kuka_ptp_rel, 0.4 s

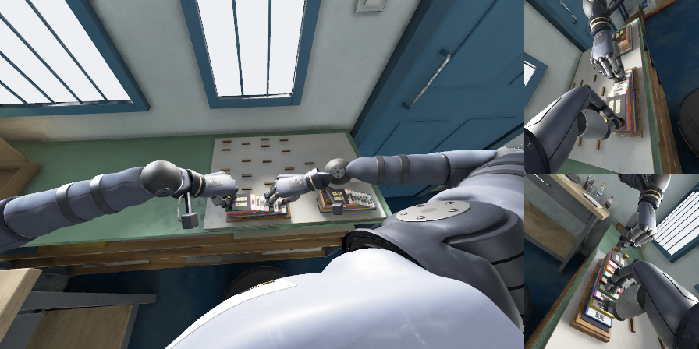R joints 26 80 -64 129 108 -19 -60, 336 -171 63, 12 32 -94, 31 89 34, 15, tips 15 32 124, 24 62 125, 6 62 125, -10 40 66, -21 39 59. L joints 76 34 -93 121 70 -49 7, 372 -26 113, 0 -1 -100, -12 99 -1, 0, tips 18 -40 124, 17 -51 125, 6 -45 63, -10 -42 56, -22 -42 51. Torso joints 698. Base. Head -23 55. Camera 116 -28 599, 53 -22 -82, -39 -92 0

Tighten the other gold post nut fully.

R: PTP_REL {A1 0.04, A2 -0.08, A3 0.01, A4 -0.09, A5 0.02, A6 -0.08, A7 0.02}
R: GRIP(17.5)
L: PTP_REL {A1 -0.03, A2 -0.06, A3 0.01, A4 -0.21, A5 0.13, A6 0.04, A7 -0.18}
L: GRIP(22.1)
L: SET_thumb({thumb_x -5.1, thumb_y 51.9, thumb_z 17.7})
L: SET_index({index_x -8.6, index_y -53.3, index_z 19.7})
L: SET_middle({middle_x 0.0, middle_y 1.2, middle_z 9.8})
L: SET_ring({ring_x 0.0, ring_y 1.3, ring_z 5.5})
L: SET_little({little_x 0.7, little_y 2.9, little_z 8.4})
